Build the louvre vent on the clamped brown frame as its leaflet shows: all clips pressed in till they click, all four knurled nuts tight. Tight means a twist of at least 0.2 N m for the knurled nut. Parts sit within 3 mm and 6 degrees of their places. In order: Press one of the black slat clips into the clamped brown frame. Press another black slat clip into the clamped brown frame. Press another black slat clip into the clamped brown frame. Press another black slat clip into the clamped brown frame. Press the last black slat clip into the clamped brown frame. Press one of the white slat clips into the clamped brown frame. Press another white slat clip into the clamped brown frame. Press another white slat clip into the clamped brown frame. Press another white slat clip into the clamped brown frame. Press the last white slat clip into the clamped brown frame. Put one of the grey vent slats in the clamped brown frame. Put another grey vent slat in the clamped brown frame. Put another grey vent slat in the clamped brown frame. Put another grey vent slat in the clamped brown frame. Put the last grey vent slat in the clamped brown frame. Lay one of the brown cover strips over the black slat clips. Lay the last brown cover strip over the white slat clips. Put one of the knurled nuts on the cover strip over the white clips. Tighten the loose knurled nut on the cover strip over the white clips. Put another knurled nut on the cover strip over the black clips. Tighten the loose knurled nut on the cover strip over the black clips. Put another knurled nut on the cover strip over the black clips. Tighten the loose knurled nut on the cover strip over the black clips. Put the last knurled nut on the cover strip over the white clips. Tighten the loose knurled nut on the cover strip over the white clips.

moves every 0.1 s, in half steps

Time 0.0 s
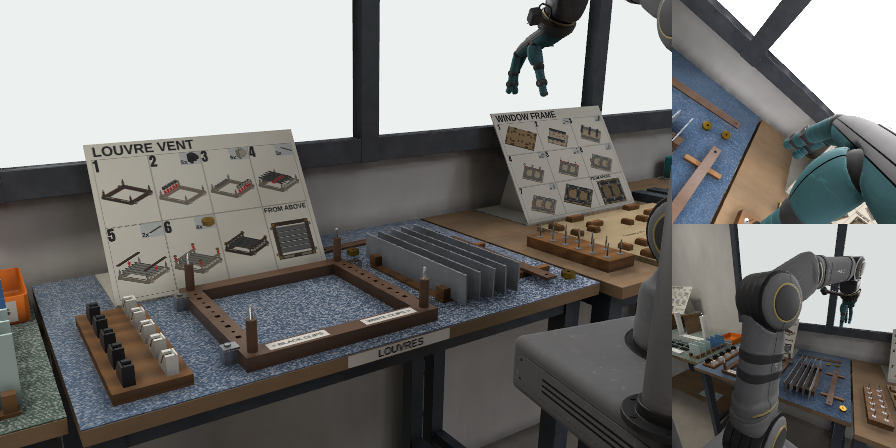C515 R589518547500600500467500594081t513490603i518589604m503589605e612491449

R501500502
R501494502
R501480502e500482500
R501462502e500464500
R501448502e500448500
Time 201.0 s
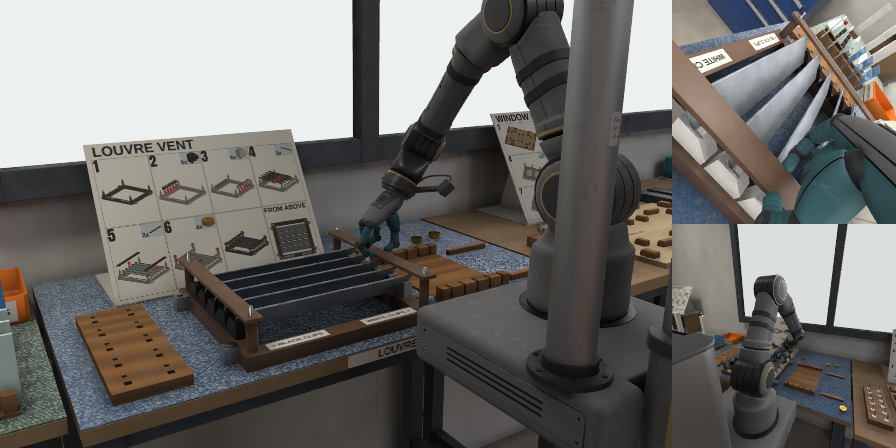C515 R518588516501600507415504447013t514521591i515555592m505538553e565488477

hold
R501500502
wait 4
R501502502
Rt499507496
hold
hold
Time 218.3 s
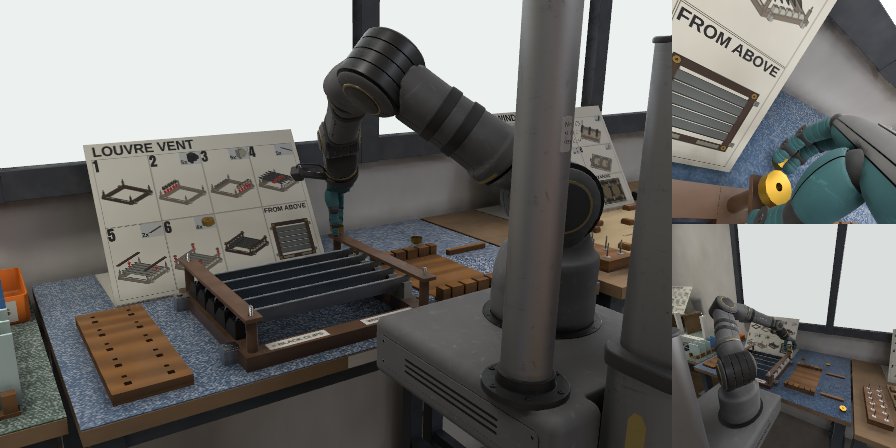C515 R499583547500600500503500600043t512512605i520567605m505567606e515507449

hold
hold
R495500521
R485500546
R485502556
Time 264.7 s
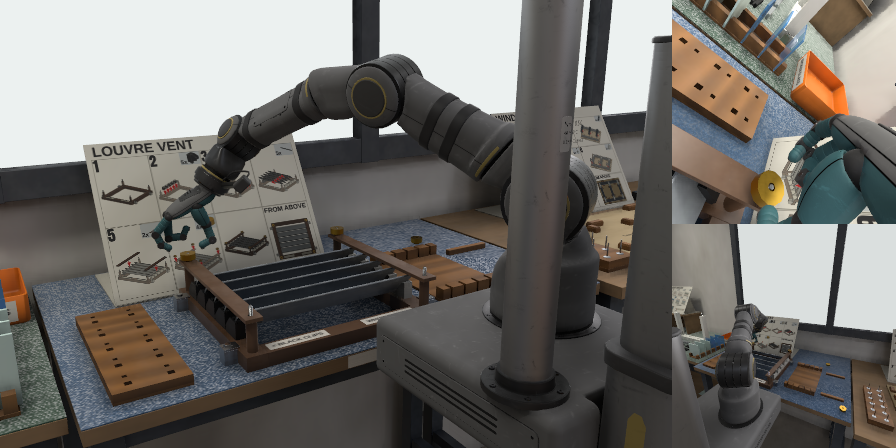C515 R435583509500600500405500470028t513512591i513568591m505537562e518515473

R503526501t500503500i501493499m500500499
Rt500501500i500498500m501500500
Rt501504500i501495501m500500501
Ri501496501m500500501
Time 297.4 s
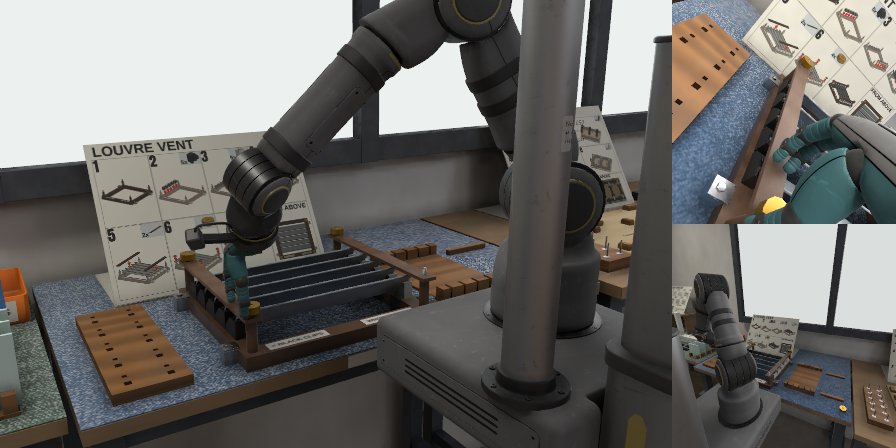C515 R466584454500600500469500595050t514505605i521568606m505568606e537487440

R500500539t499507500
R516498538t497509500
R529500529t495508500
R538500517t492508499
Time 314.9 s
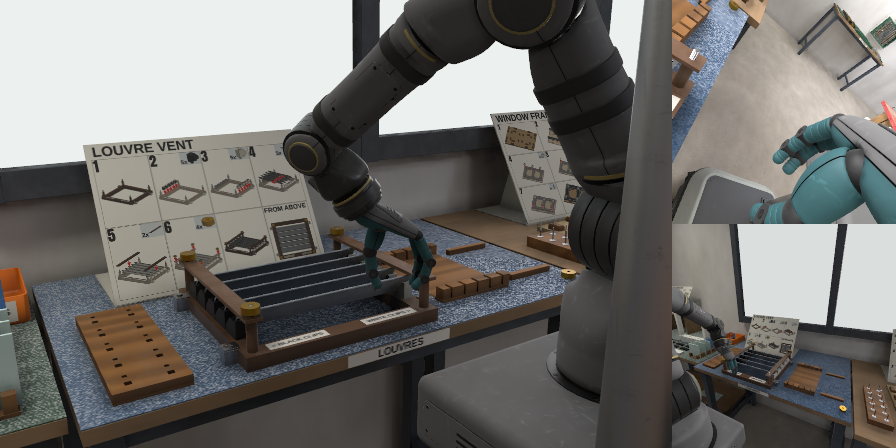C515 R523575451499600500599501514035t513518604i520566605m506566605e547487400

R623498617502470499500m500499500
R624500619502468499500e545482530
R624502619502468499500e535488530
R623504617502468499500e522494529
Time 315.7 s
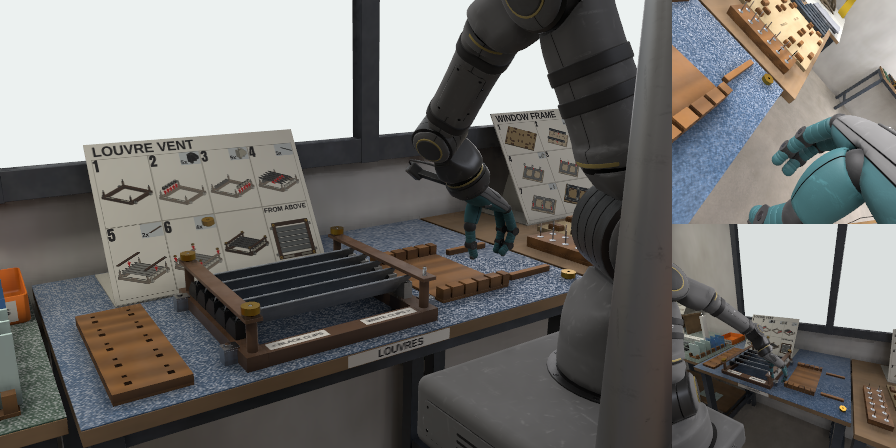C515 R562576488500600499588501547038t513514604i520565606m506565605e554484412

R624518619503468501500
R624520619503470501500
R624520619502470499500
R624522619502470499500
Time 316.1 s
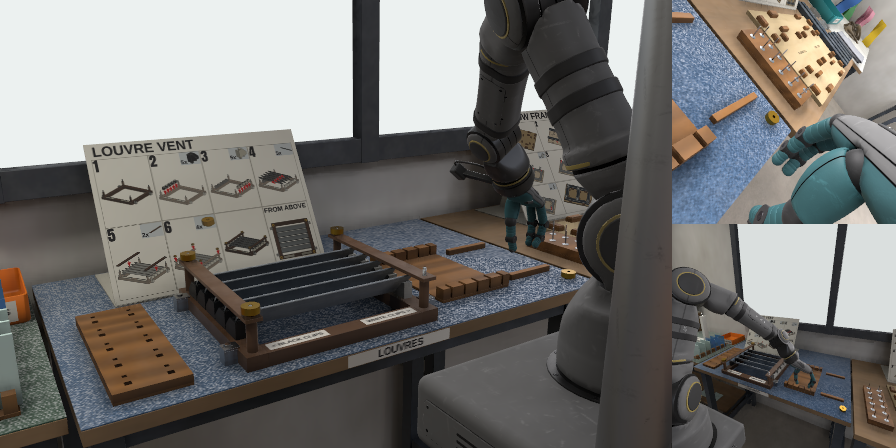C515 R579579505500600499580501560038t513514604i520565606m506565605e554488425

R625522616503468501500
R620528612503468501500
R611534603503470501500
R590550584503480501500
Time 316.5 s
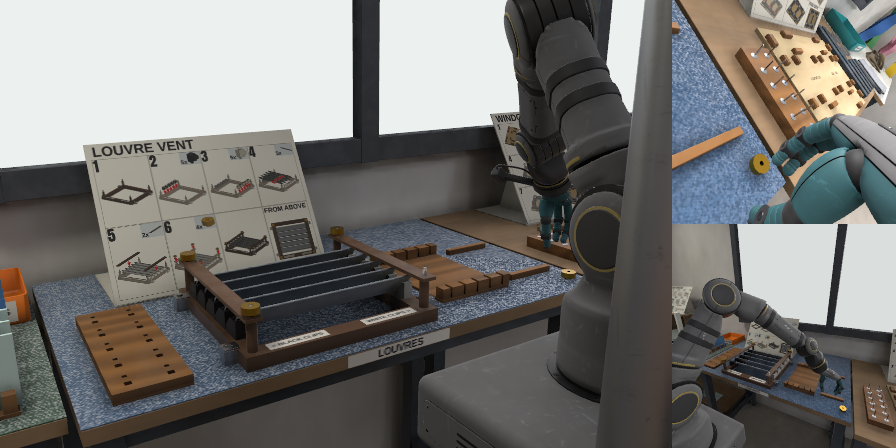C515 R600584525500600498566501575038t513514604i520565606m506565605e564494442

R566564562
R541562540
R523552523503498501500
R511532512
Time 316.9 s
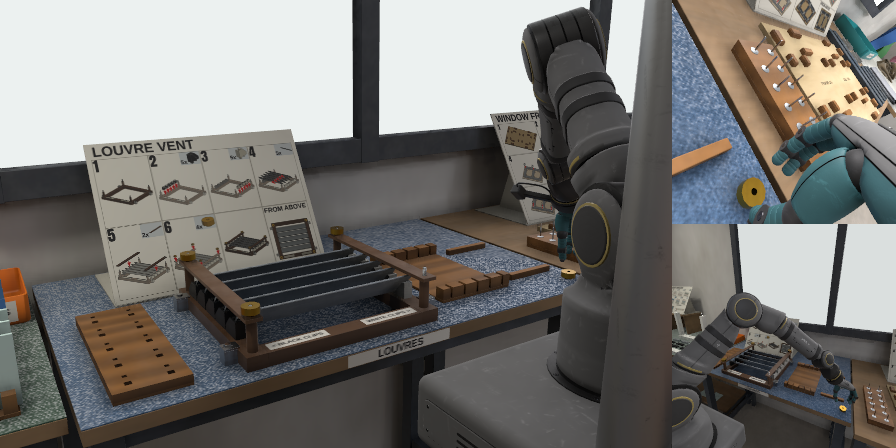C515 R609594534500600499563501578038t513514604i520565606m506565605e571502452

hold
hold
hold
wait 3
R501500497
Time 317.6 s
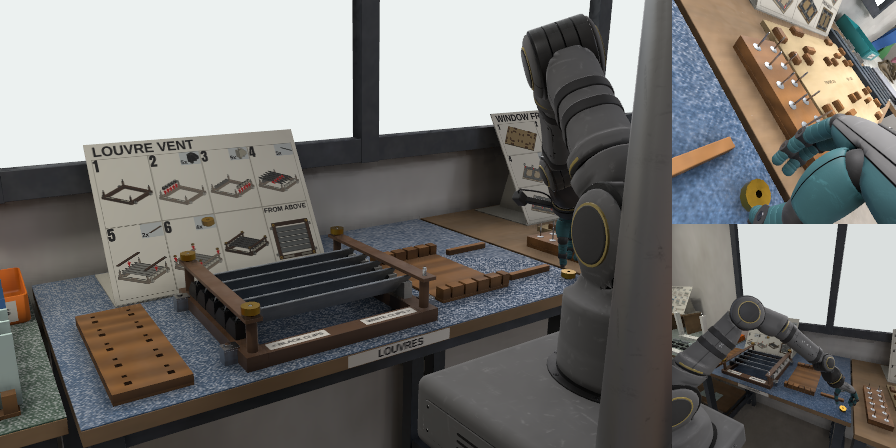C515 R610596534500600500563500578038t513514604i520565606m506565605e572503453

hold
hold
hold
hold
R500506500
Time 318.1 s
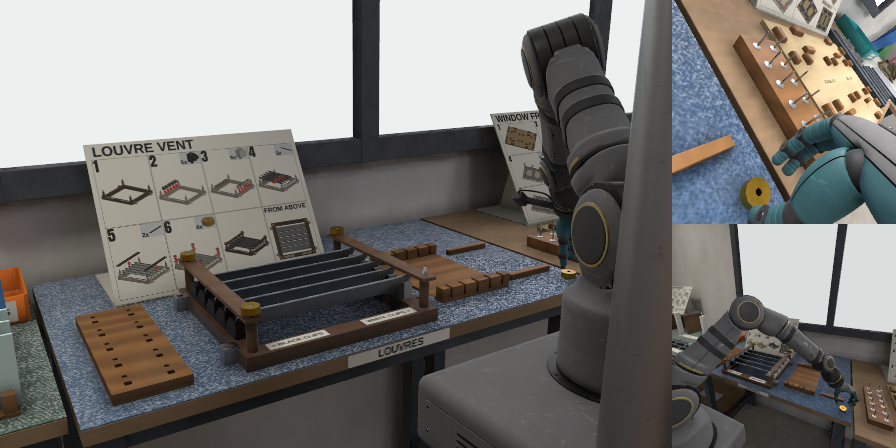C515 R610596534500600500563500578038t513514604i520565606m506565605e572503453

R502516499
R502526499
R503532498
R502532499
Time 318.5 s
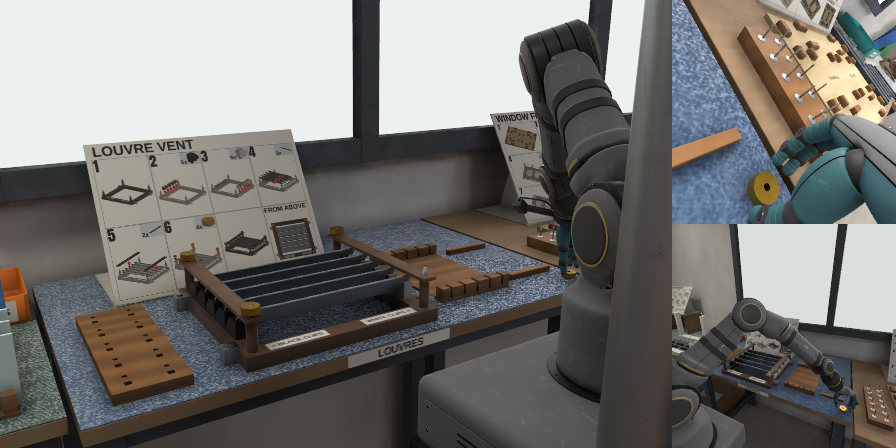C515 R610600534500600500563500578038t513514604i520565606m506565605e571505454

R502526499t500503500i500497500m500497500
Rt500505500i500494500m500495500
R500508500i500494500m500495500
Rt500504500i500494500m500495500
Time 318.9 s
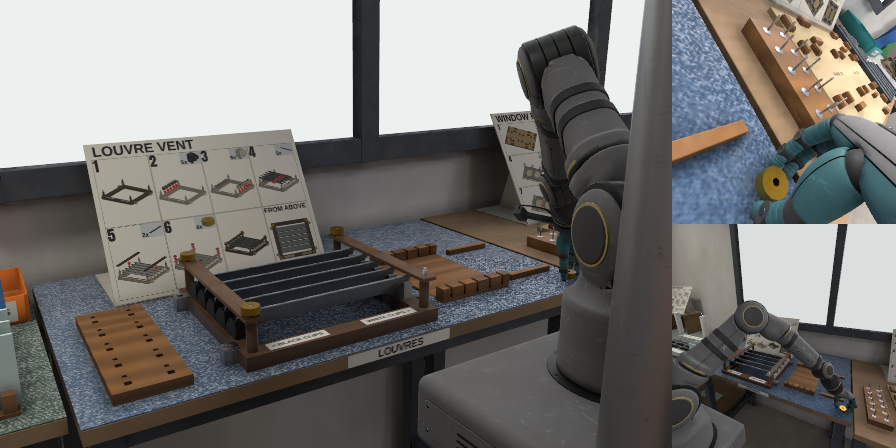C515 R610603533500600500563500578029t513518604i520559606m506560605e571506456

Rt500504500m500495500
Rt500504500
Ri500497499m500499499
Rt500509498i500493499m500496499
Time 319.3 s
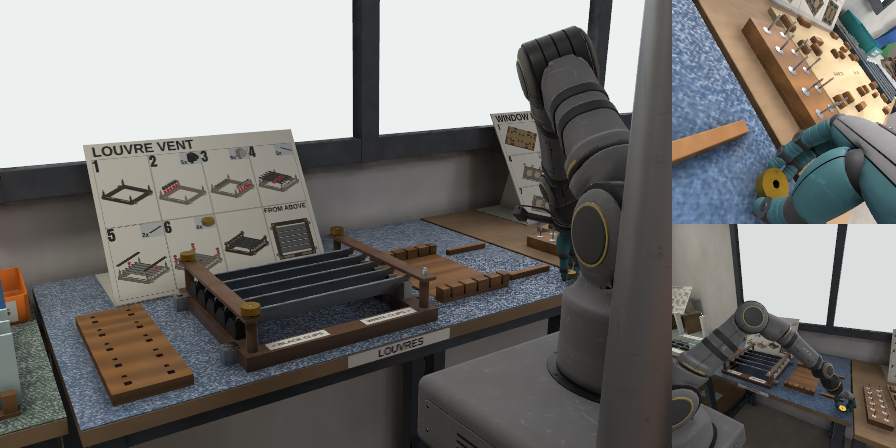C515 R610603534500600500563500578023t513521605i520556605m505556605e571507456

R500498500t501515496i499491498m500493498
R500492500t501514496m500494498
R500482500t501512497
R497464499500496500500t501508498i499494498m499496499
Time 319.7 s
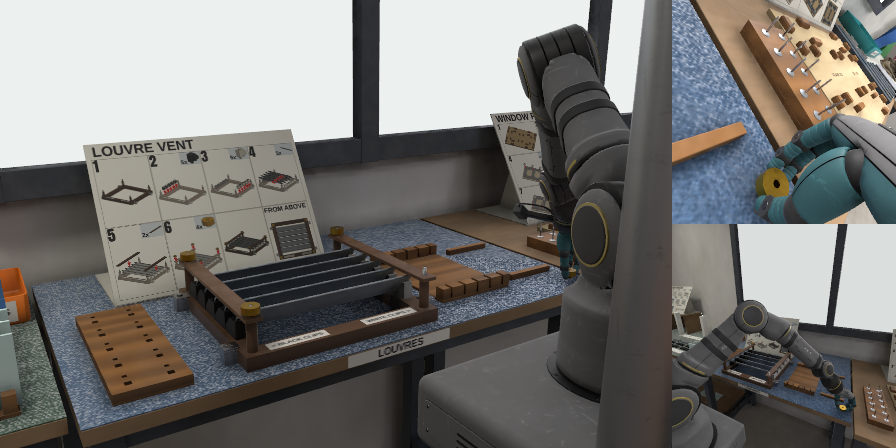C515 R610601534500600500563500578020t513522604i520555606m506555605e571506455

R493446497500492500500t501506499i499495499m500497500
R488418493500486500500t501503499i500496499m500499500
R483394490500480500500i500497499
R467382479500474500500t501503499
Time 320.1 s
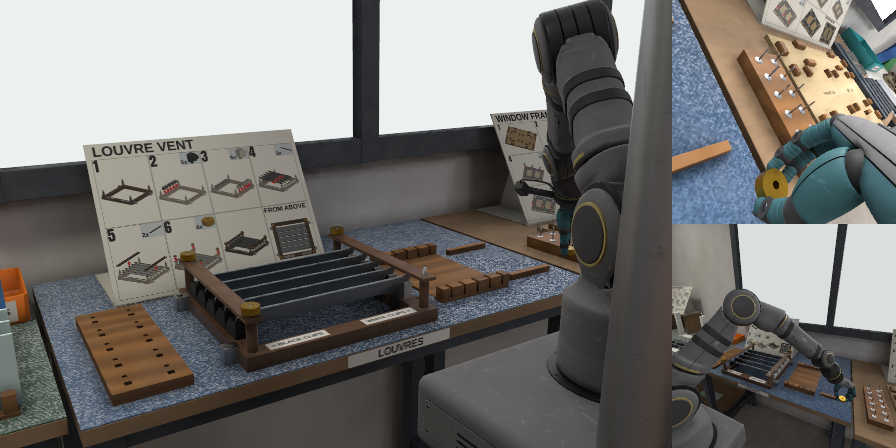C515 R608588532500600500556500583021t513521604i520554605m505555605e574499449

R446384467500472500500
R413412446500468500500t501505500
R384444432500468500500t501507499i499496499m500498499
R366474419498468501500t501508499
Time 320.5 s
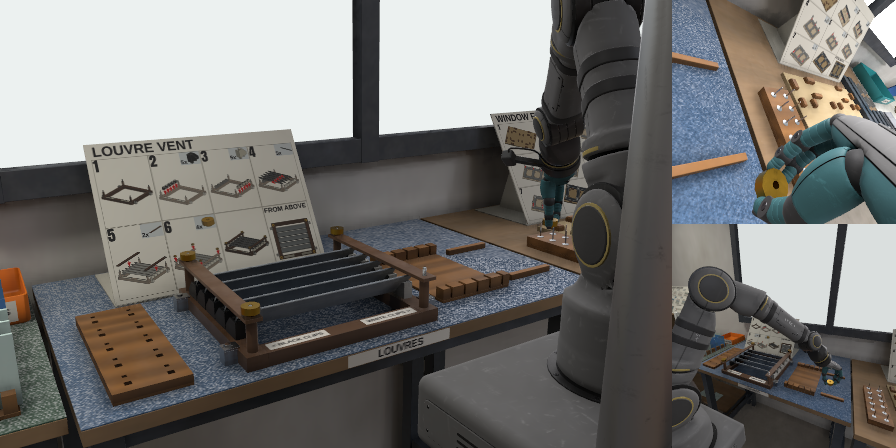C515 R594574524500600501541499591021t513521605i520554605m505555605e574488434

R357492413498468501500t500506498
R356498412498468501500t500505499i499497500
R355502410498468501500t500504500m500499500
R355502410498470501500t501504500
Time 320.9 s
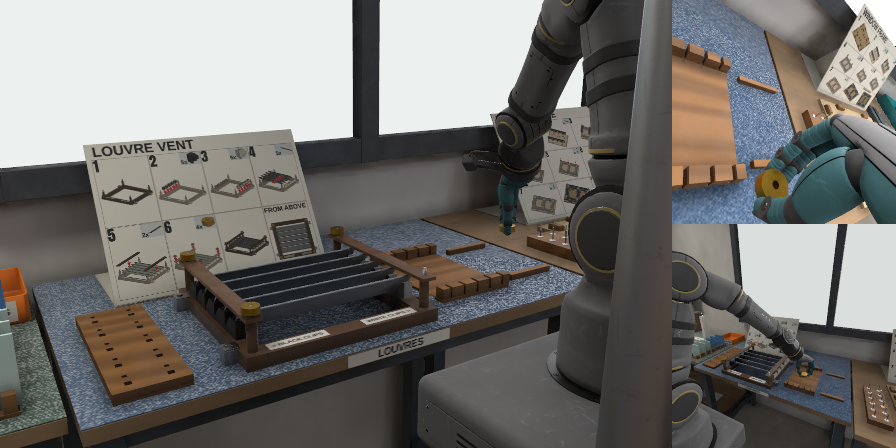C515 R574573511500600501526499597021t513521605i520555606m505555605e571482420

R355502410498470501500t501504499i500497499
R353502411498470501500t501503499
R357502413498470501500i500498499
R371506421498472501500t500502500
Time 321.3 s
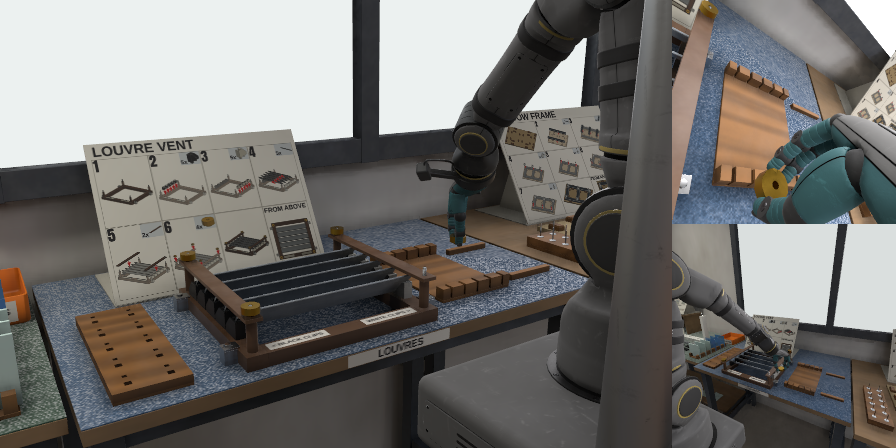C515 R547573495500600501507499600022t513520605i520555606m505555605e573480411

R391510431500476500500
R426518456500484500500m500500499
R460526476
R484522491
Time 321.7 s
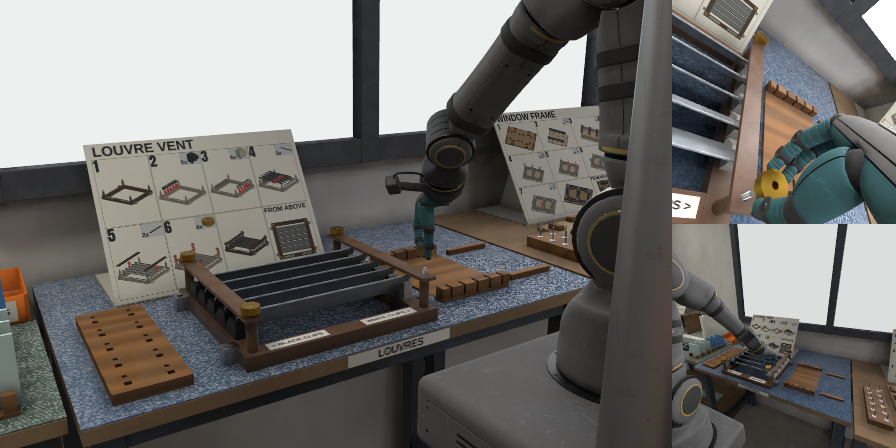C515 R535576488500600501499499600022t513520605i520554605m505555604e572480410

R496514498498498501500m500500501
hold
Rt500503499m500499500
hold
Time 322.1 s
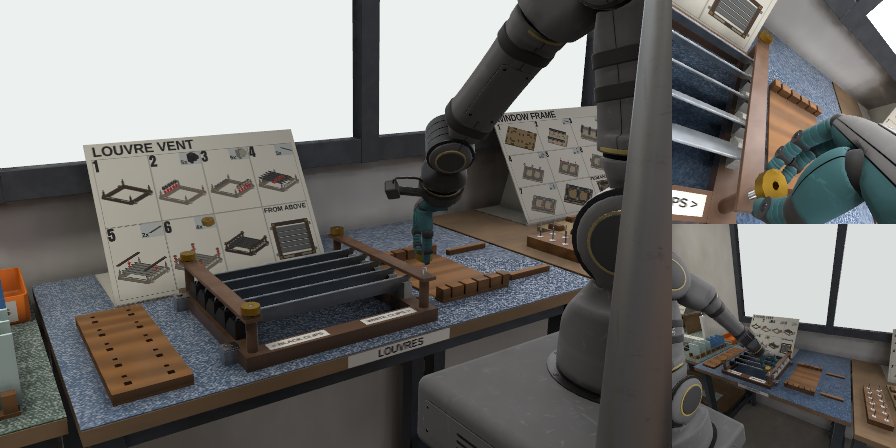C515 R535578487500600500498500600022t513520605i520555605m505555605e571480411

hold
R499504503499500498500
R501512504498500497500t501505499
R501518504t501506499i499497500m500499500
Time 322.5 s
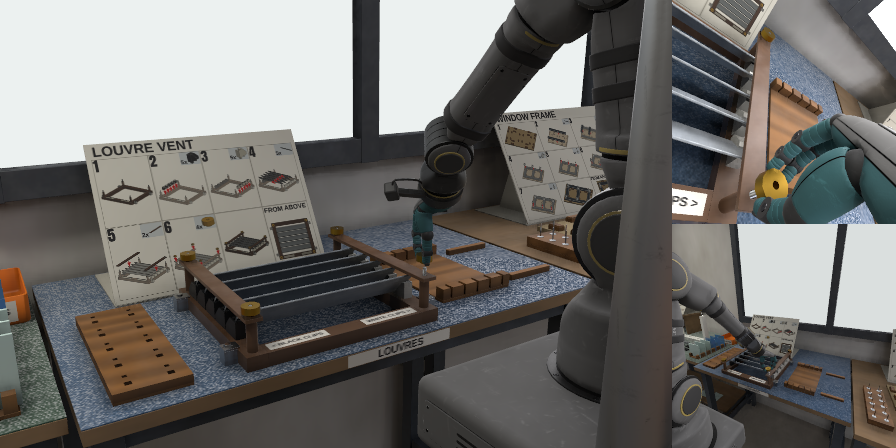C515 R535579488501600500498500600022t513521604i520555606m505555605e571480411

R501520502t501507499m500498500
R501520502i499496499
R501518502500508500500t500504499
R501514502500544500500t500503499i500496499m500499499
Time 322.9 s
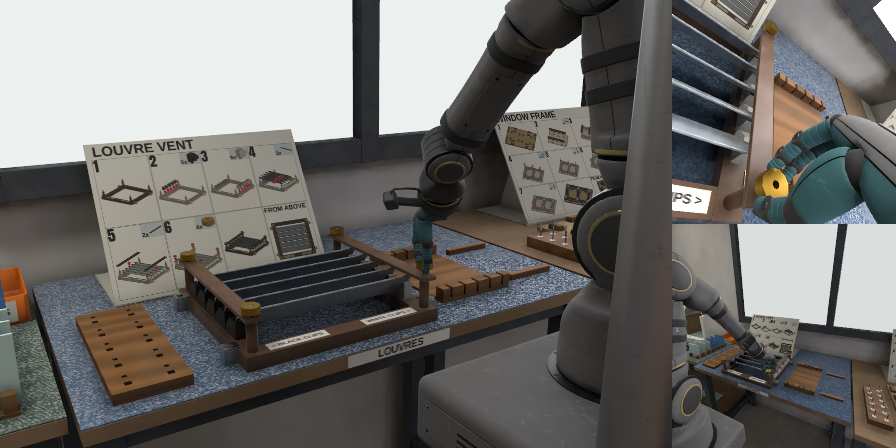C515 R535582488501600499500501600021t513521604i520555606m505555606e568481413

R501508502499580498500i500497499
R500502500500576500500t501502500
R502500499500548500500
R502500499t502505500
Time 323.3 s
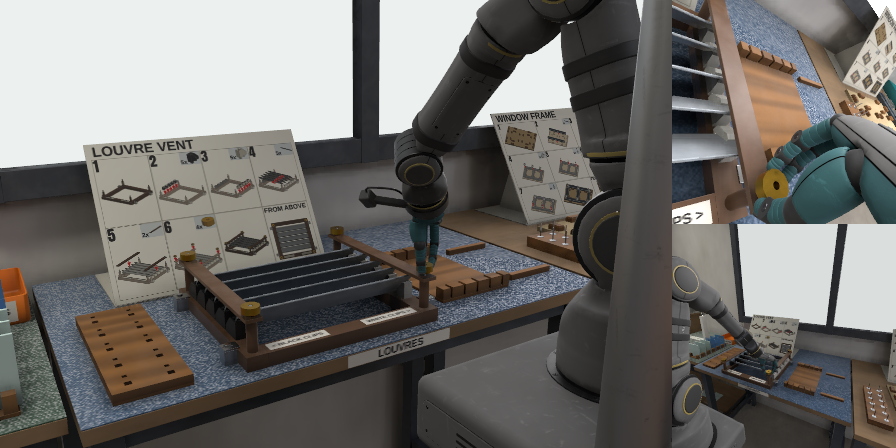C515 R535583488501600499536501593022t513521605i520555606m506556605e562483416

Rt502505499
Rt501504499m500498500
Rt501503499m500499500
Rt500501500i500498500
R501498502t500500501i500499500m500500499
R498498516t500499500i500501500m500501500
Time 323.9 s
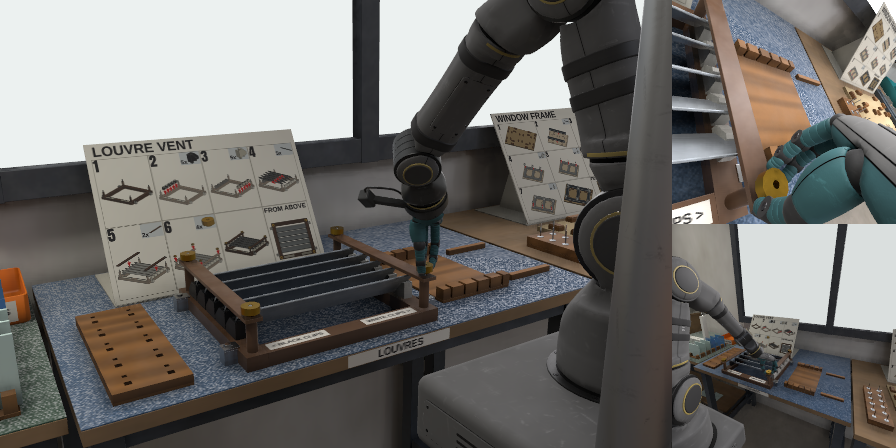C515 R535583488501600499537501593023t513520605i521555606m506556605e562483416

R498500543503500501500t500498500i500502500m500502500
R498502557504500502500t500498500i500503500m500503500
R504502555t501501500i500504500m500503500
R515502543t501502499i500509500m500508500
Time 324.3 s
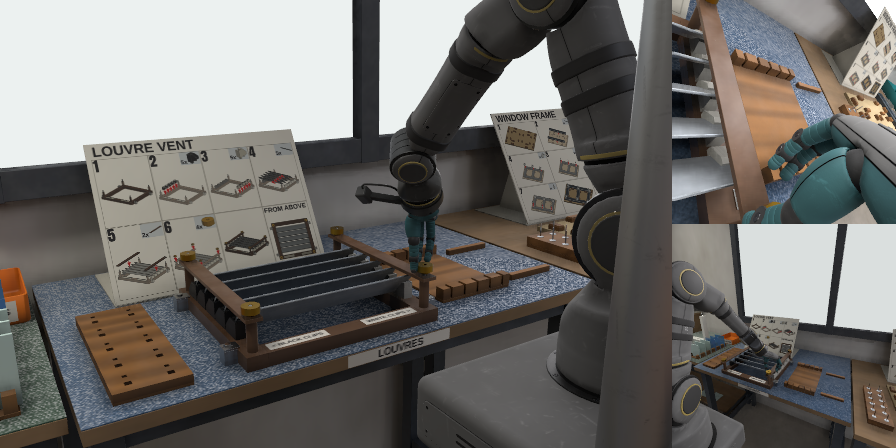C515 R535583495500600500537500593038t516509605i521559606m506559605e559484419

R532502529t498502498i499510499m500509500
R539500515
R542500498t494502499
R538500481t491503500i500501500
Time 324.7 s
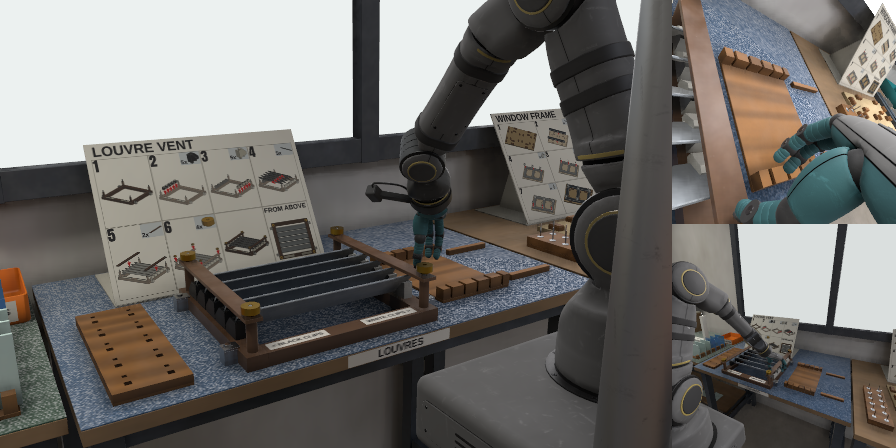C515 R539583498500600501538500593042t524513603i520568605m506567605e560484420

R528500467t485501500
R511500459t485495500
R493502464t487490500
R478502481t493488501
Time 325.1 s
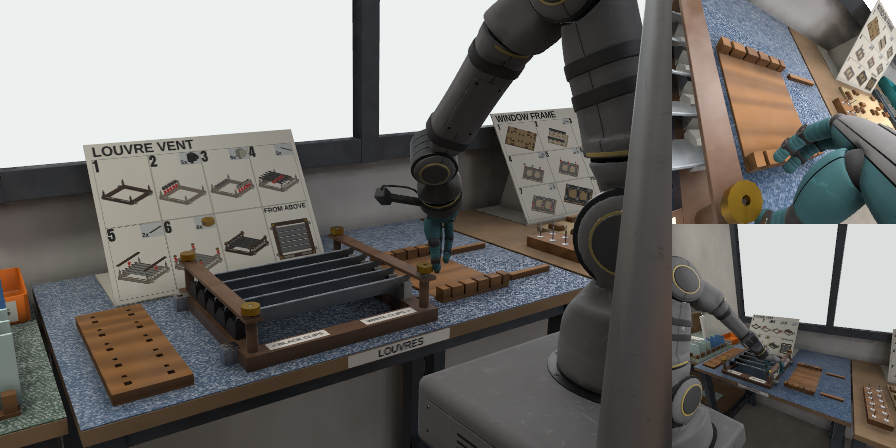C515 R541583492500600501537500593043t507512603i520568605m506568605e563483417

R473500499t497492500
R470502513t504499501
R471500522t507502501
R477500527t510505501
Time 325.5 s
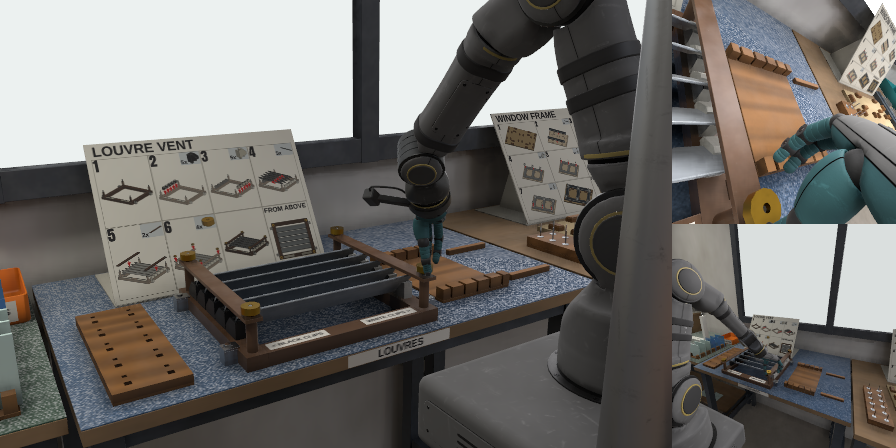C515 R537583493500600500537500593052t504503603i520568605m506568605e561483418

R488500532t512508501
R505500533t512513501
R526500528t507516500
R539500515t502515500
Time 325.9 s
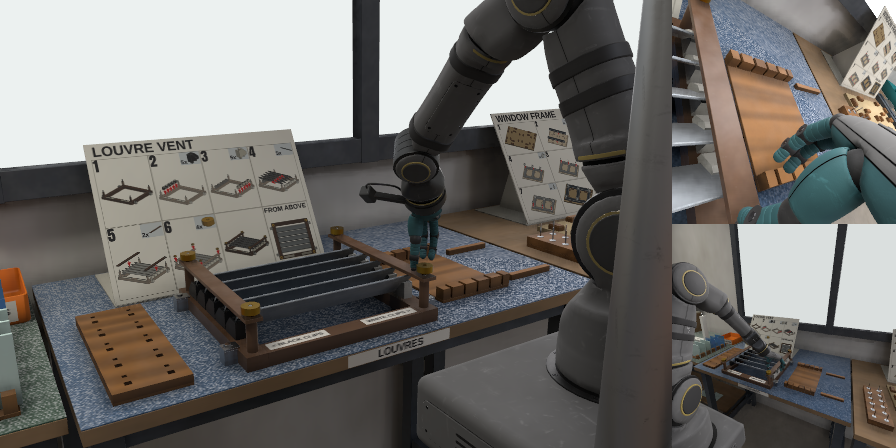C515 R536583497500600500537500593047t519508605i520568605m506568605e559485420

R542500498t498511499
R534500479
R521500467t494500500
R504502463t492495501
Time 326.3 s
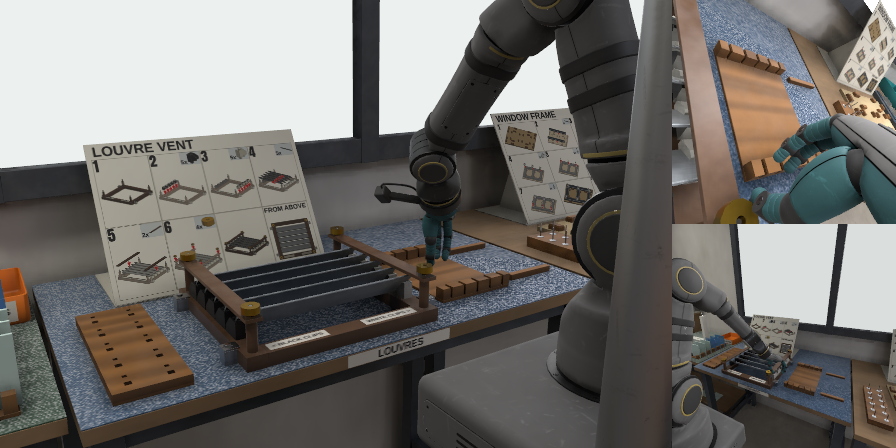C515 R542583495500600501537500593031t518524603i520568605m506568605e562483419

R491502470t492491501
R479502480t493486502
R469502497t497484502
R466502511t501485501
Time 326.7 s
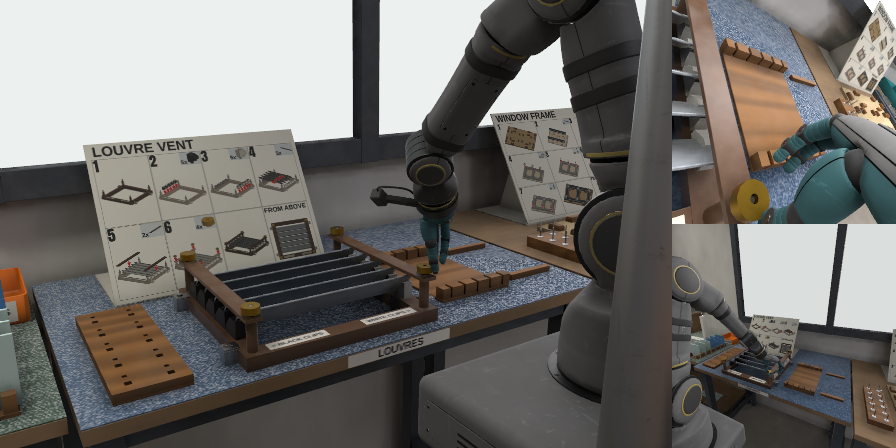C515 R540583492500600500537500593039t506516604i520568605m506568605e562483417

R467502522t505488500
R473502528t510494501
R487500531t512500501
R506500530t513506501
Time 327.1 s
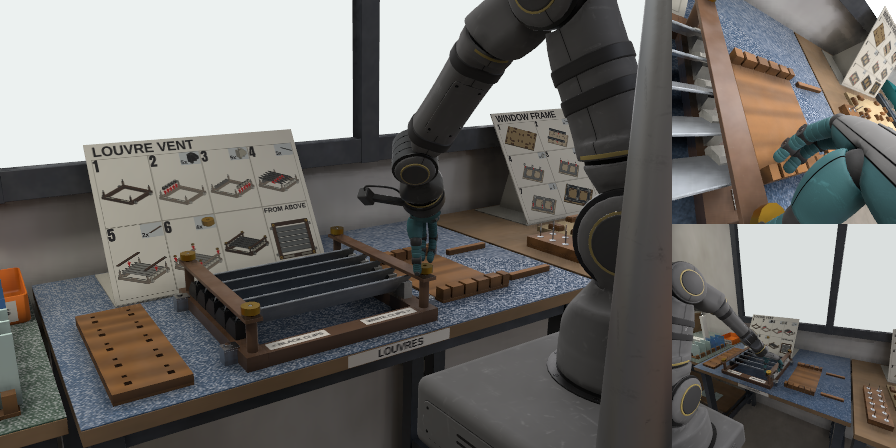C515 R535583495500600500537500593056t512499604i520568605m506568605e559484419

R525500526t508510501
R536500514t503512500
R540500499t499513500
R536500483t494512500
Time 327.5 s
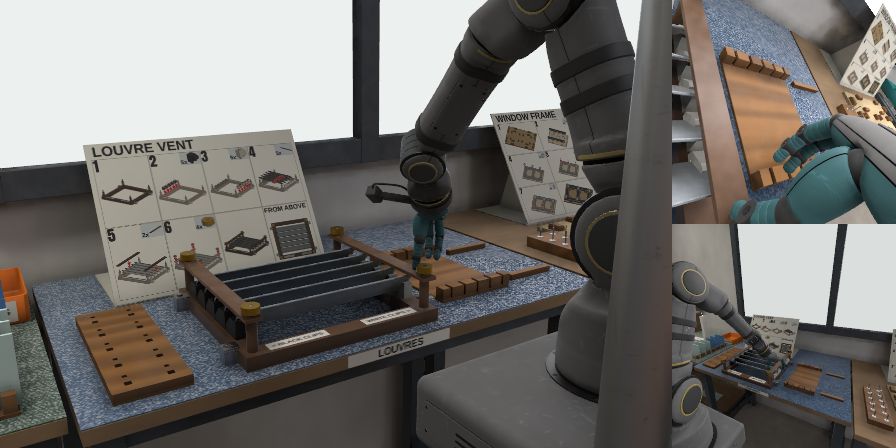C515 R539583497499600501537500593044t527511604i520568605m506568605e560484420

R526500468t490508500
R513502462t485502501
R496502466t486494501
R481504479t488487502
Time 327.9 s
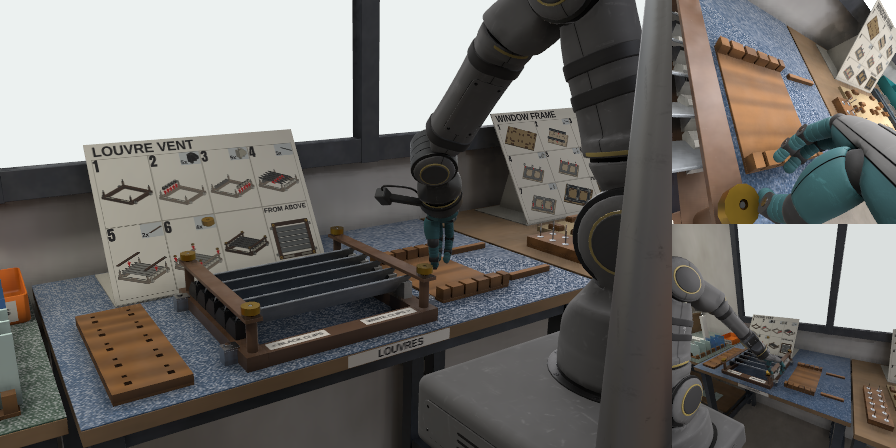C515 R541583492500600501538500593029t512526602i520568605m506568605e563483417

R471502496t492483502
R465502509t497482501
R466502521t502485501
R472500526t506490501
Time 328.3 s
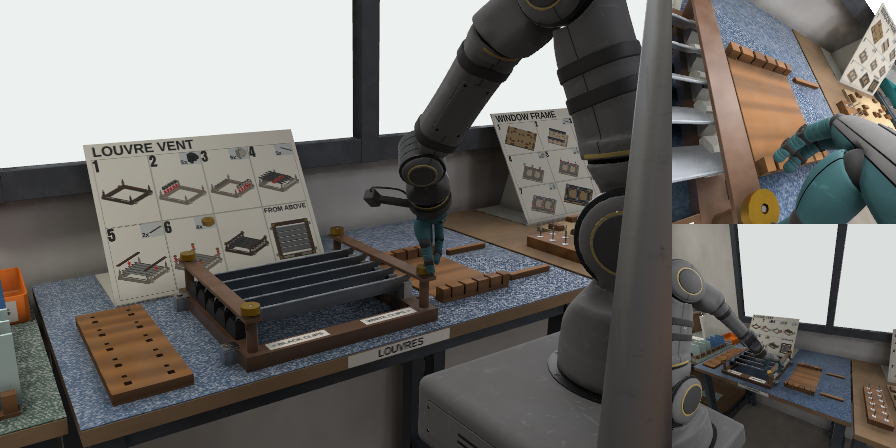C515 R537583493500600500537500593052t500503603i520568605m506568605e560484418

R485500532t510497501
R504500531t514504502
R523500528t514509501
R538500517t508513500
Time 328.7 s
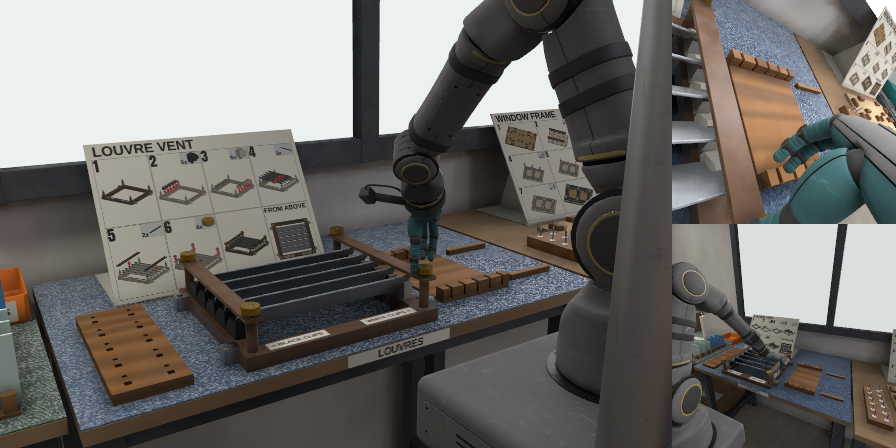C515 R536583497500600500537500593056t519499604i520568605m506568605e559485420

R543500500t502515500
R536500483t498513500
R528500469t493512500
R515500465t488511501
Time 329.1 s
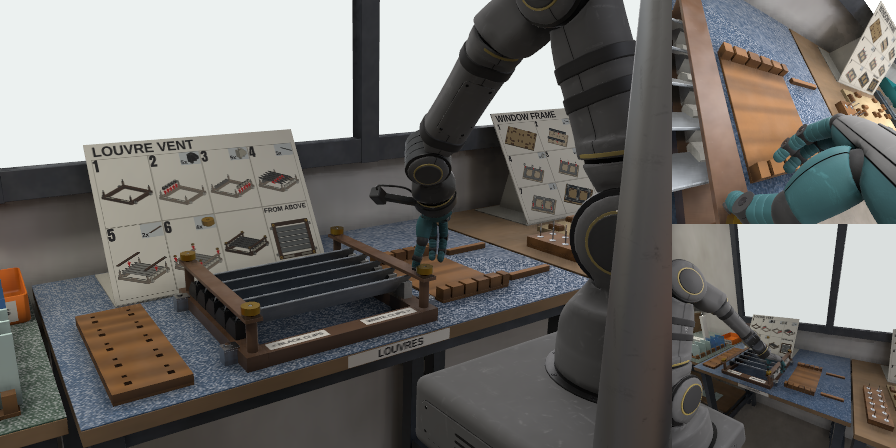C515 R540583495499600501537500593043t534512602i520568605m506568605e561484419

R505500468t483508501
R494500477t479503502
R484502491t476499502
R480502506t475495502
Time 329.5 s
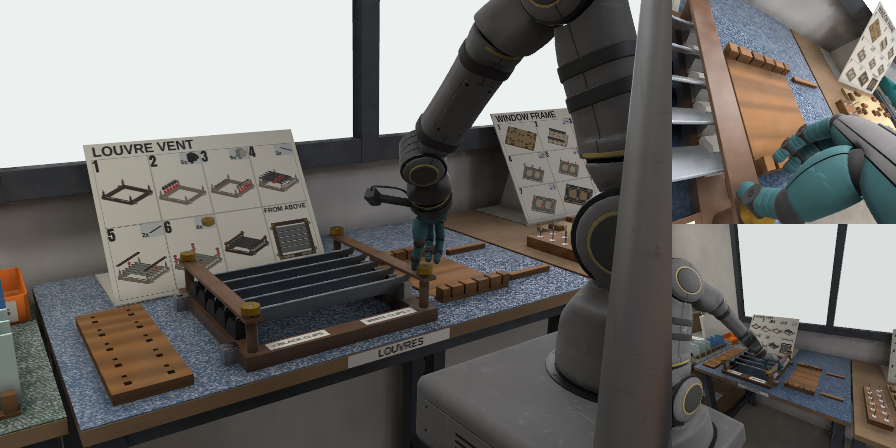C515 R537583492499600501538499593035t530520603i520568605m506568605e562483417

R481504518t476493501
R490504528t478493499
R504502531t476495497e493508522
R522502529t479498497
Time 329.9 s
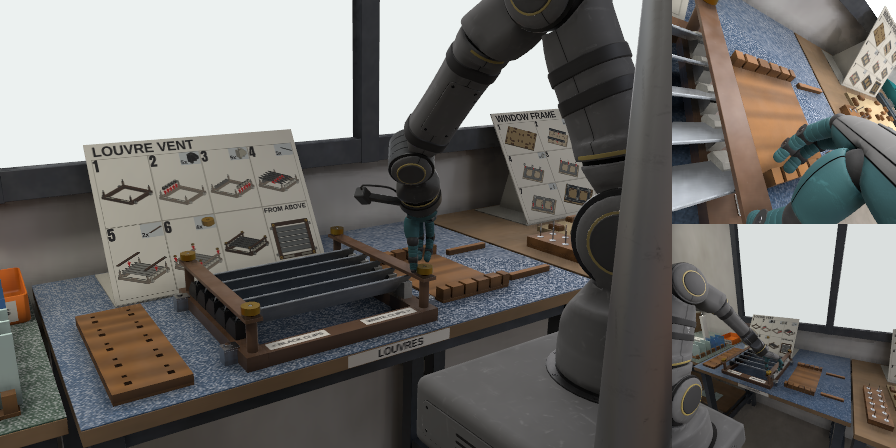C515 R534583496500600500537500593046t512509604i520568605m506568605e559485420

R540502524t482501497
R552502508
R558502492t483508497
R550502474t479508497
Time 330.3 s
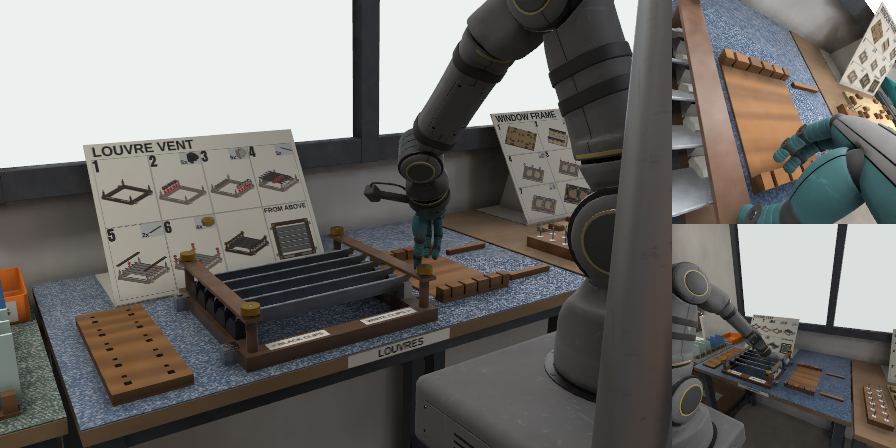C515 R539583498500600501539500592040t515515604i520568605m506568605e560484421

R534504458t475505497
R501500456t495498500
R483500468t511497502
R473500477t514497502
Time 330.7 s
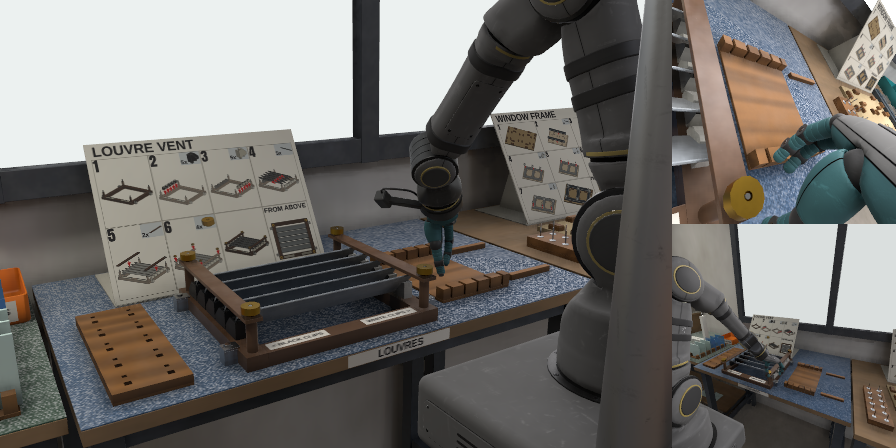C515 R541584491500600501537499593043t505512603i520568605m506568605e563483417

R466498482t511498501
R468498485
Rt503500501
hold
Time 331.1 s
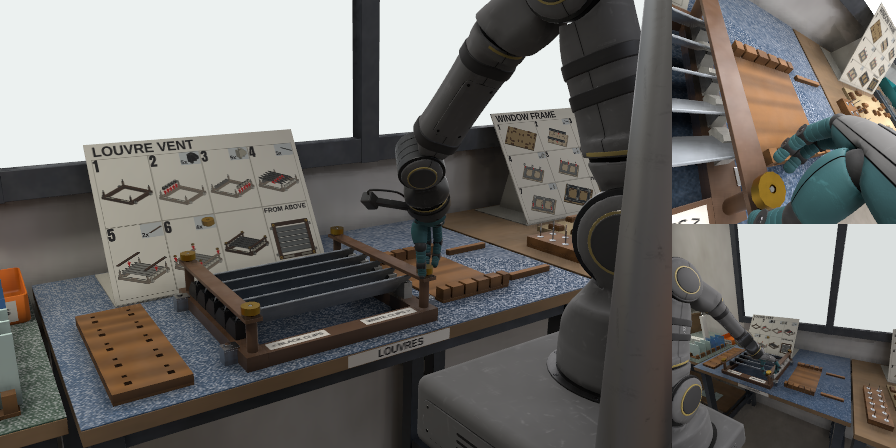C515 R536583489500600501537500593044t512511604i520568605m506568605e562483417

hold
hold
R497500524
R493500546
R497500553
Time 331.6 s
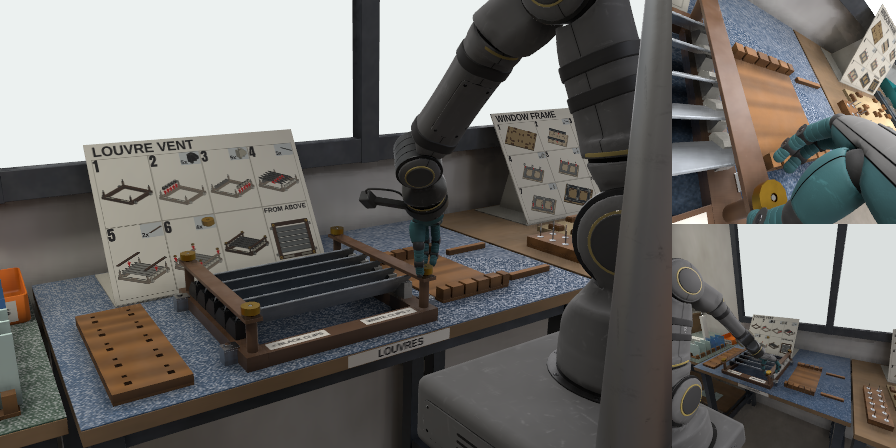C515 R536583490500600500537500593044t513511605i520568605m506568605e561483418

R504500545
R522500533t500507499
R535500522t498509499
R543500507t496510499
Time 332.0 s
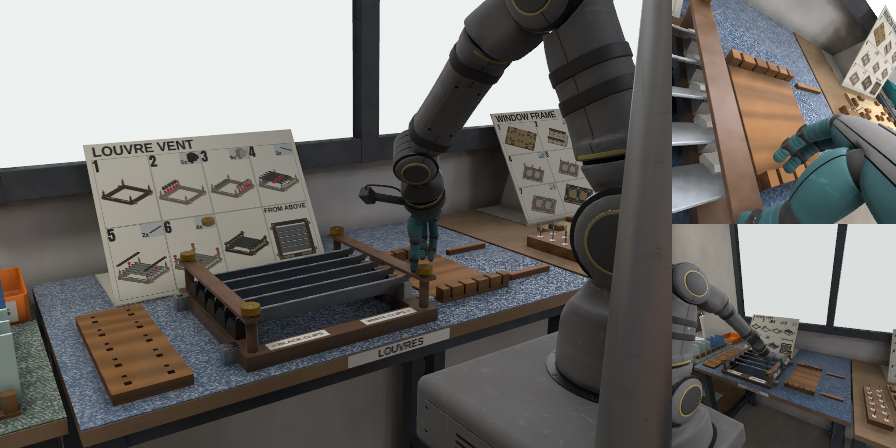C515 R536583497500600500537500593048t519507604i520568605m506568605e559485421

R545500489t492508499
R533502470t488505500
R514502457t489499500
R492502460t493496500
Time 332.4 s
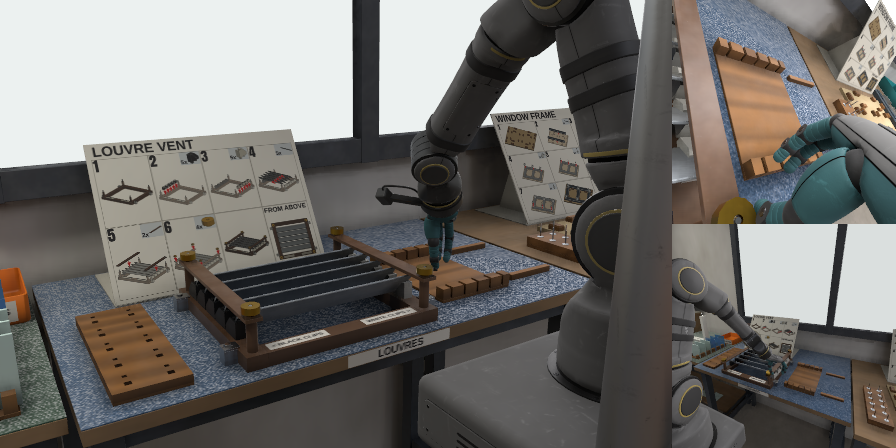C515 R542584494500600500537500593037t511518603i520568605m506568605e562483419

R478500471t496494501
R470500491t499494501
R467500508t501495501
R470500523t503497500
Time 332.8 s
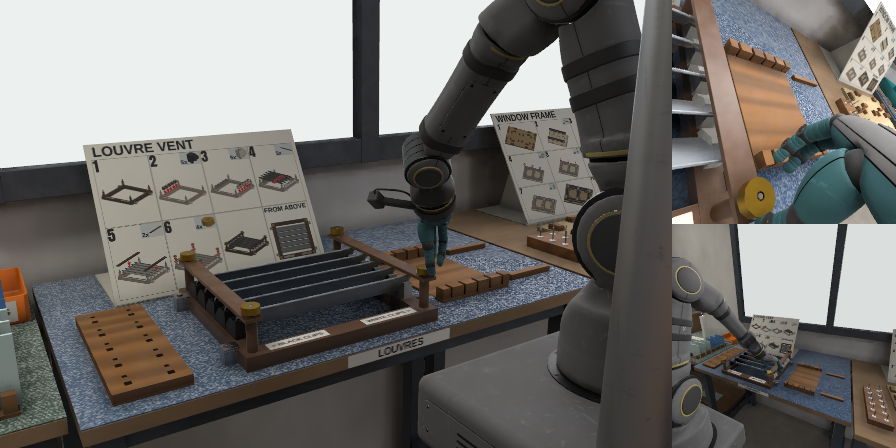C515 R538584491500600500537500593044t505511604i520568605m506568605e562483418

R474500532t506499501
R486500536t509503501
R503500537t511508501
R524500532t508512501
